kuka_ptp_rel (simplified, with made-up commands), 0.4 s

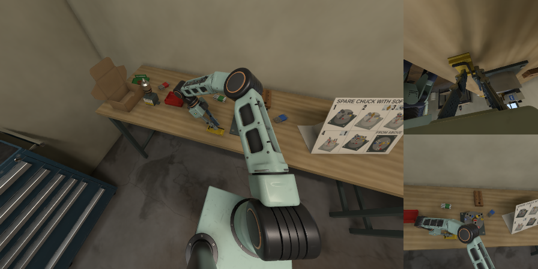R joints -20 73 44 69 -65 99 -14, 477 227 874, -2 -69 -73, 100 -4 1, 24. Torso joints 394. Base. Camera -13 156 1517, 52 17 -84, 31 -95 0

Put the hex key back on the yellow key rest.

PTP_REL {A1 -1.60, A2 -2.37, A3 0.86, A4 -2.57, A5 1.99, A6 3.03, A7 -2.01}
GRIP(60.2)
